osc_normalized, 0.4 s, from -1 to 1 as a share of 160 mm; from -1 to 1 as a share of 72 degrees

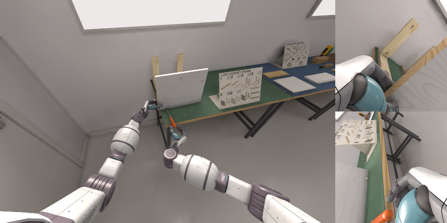R 659 -36 812, 94 33 -2, 28 -85 -45, 44, tips 21 26 153, 33 90 155, 9 90 154. L 861 96 861, 44 -87 -24, -89 -45 0, 12, tips 22 -42 153, 34 -74 155, 10 -75 154. Base. Head 2 46. Camera 127 3 1536, 70 3 -72, 4 -100 0

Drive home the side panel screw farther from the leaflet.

[0.086, 0.031, 0.003, -0.483, -0.165, 0.009, 0.26, 0.000, 0.000, 0.000, 0.000, 0.000, 0.000, 0.000, 0.000, 0.000, 0.000, 0.000, 0.000, 0.000, 0.000, 0.000, 0.99, 0.000, 0.000, 0.000, 0.000, 0.000, 0.000, 0.000, 0.000, 0.000, 0.000, 0.000, 0.000, 0.000, 0.000]
